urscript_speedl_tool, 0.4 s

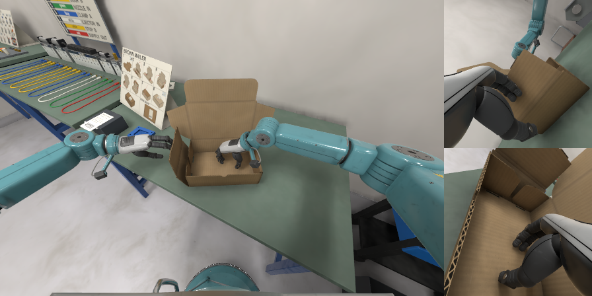R 27 485 349, 0 100 0, -90 0 43, 49, tips 16 12 125, 21 74 125, 4 78 125. L -199 402 337, 59 75 30, -78 62 -4, 56, tips 15 -11 124, 21 -82 125, 4 -82 125. Base. Head 0 49. Camera 1302, 0 75 66, 100 0 0

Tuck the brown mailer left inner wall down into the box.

speedl(in_tool([0.000, 0.000, 0.000, 0.00, 0.00, 0.00]), a=5) # right
rq_move(124) # right
set_thumb([0.000, 0.000, 0.000]) # right
set_index([0.000, 0.000, 0.000]) # right
set_middle([0.000, 0.000, 0.000]) # right
speedl(in_tool([0.025, -0.104, 0.089, 0.05, 0.00, -0.01]), a=5) # left
rq_move(106) # left
set_thumb([0.000, 0.000, 0.000]) # left
set_index([0.000, 0.000, 0.000]) # left
set_middle([0.000, 0.000, 0.000]) # left
set_base([0.000, 0.000, 0.000])
set_head([0.00, 0.00])
